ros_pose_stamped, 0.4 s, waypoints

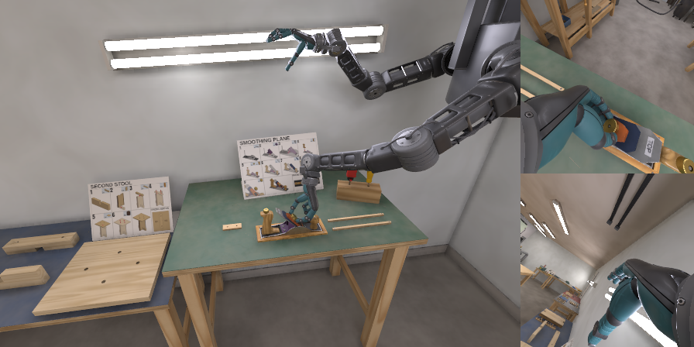R 720 127 651, 75 34 -57, 52 24 82, 96, tips 15 -12 123, 21 106 124, 4 106 125, -13 107 122. L 616 323 74, 64 29 -71, 76 -37 53, 25, tips 16 -26 124, 24 -67 125, 6 -66 125, -10 -43 56. Base. Camera 500 1078 680, 28 -83 -47, -95 -29 -5
right_pose: {position: {x: 0.7203, y: 0.1268, z: 0.6512}, orientation: {x: 0.477, y: 0.746, z: 0.391, w: 0.250}}
right_gripper: {position: 0.0960}
right_thumb: {thumb_x: 0.0150, thumb_y: -0.0121, thumb_z: 0.1231}
right_index: {index_x: 0.0211, index_y: 0.1057, index_z: 0.1242}
right_middle: {middle_x: 0.0040, middle_y: 0.1064, middle_z: 0.1253}
right_ring: {ring_x: -0.0125, ring_y: 0.1067, ring_z: 0.1216}
left_pose: {position: {x: 0.6160, y: 0.3232, z: 0.0738}, orientation: {x: 0.741, y: 0.555, z: 0.370, w: 0.083}}
left_gripper: {position: 0.0248}
left_thumb: {thumb_x: 0.0156, thumb_y: -0.0264, thumb_z: 0.1242}
left_index: {index_x: 0.0235, index_y: -0.0668, index_z: 0.1251}
left_middle: {middle_x: 0.0062, middle_y: -0.0657, middle_z: 0.1246}
left_ring: {ring_x: -0.0100, ring_y: -0.0430, ring_z: 0.0557}
base: {forward: 0.0000, left: 0.0000, turn_left: 0.000}

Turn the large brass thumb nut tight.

right_pose: {position: {x: 0.7200, y: 0.1266, z: 0.6510}, orientation: {x: 0.477, y: 0.747, z: 0.391, w: 0.250}}
right_thumb: {thumb_x: 0.0149, thumb_y: -0.0120, thumb_z: 0.1231}
right_index: {index_x: 0.0211, index_y: 0.1056, index_z: 0.1242}
right_middle: {middle_x: 0.0039, middle_y: 0.1063, middle_z: 0.1253}
right_ring: {ring_x: -0.0126, ring_y: 0.1067, ring_z: 0.1216}
left_pose: {position: {x: 0.6125, y: 0.3233, z: 0.0693}, orientation: {x: 0.911, y: 0.169, z: 0.365, w: -0.091}}
left_gripper: {position: 0.0101}
left_thumb: {thumb_x: 0.0127, thumb_y: -0.0364, thumb_z: 0.1212}
left_index: {index_x: 0.0233, index_y: -0.0624, index_z: 0.1239}
left_middle: {middle_x: 0.0063, middle_y: -0.0628, middle_z: 0.1235}
left_ring: {ring_x: -0.0100, ring_y: -0.0422, ring_z: 0.0564}
base: {forward: 0.0001, left: -0.0001, turn_left: 0.000}
